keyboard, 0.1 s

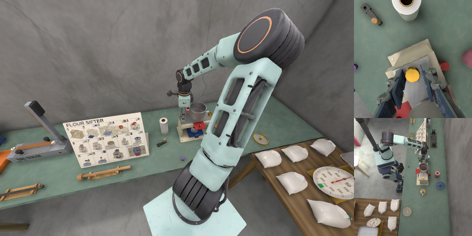R 37 547 528, 0 100 0, -5 0 100, 32. Base. Camera 728, 0 73 69, 100 0 0

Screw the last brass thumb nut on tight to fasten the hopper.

> q12
